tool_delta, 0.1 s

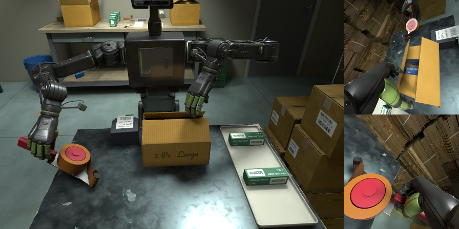R -443 565 645, -23 97 -1, 1 -1 -100, 16, tips 16 27 125, 22 59 126, 4 59 125, -13 58 121, -27 55 109. L 99 456 798, 10 99 11, 72 -15 68, 84, tips 15 3 125, 21 -96 125, 4 -97 125, -12 -97 122, -28 -97 106. Base. Camera 680, 0 53 85, 100 0 0

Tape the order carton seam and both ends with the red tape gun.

R505529484492489475485t502533487i498482493m500494497r500499499l500499500 L500500500500500500499t500499500i500501500m500501500r500500500l500500500 B500500500
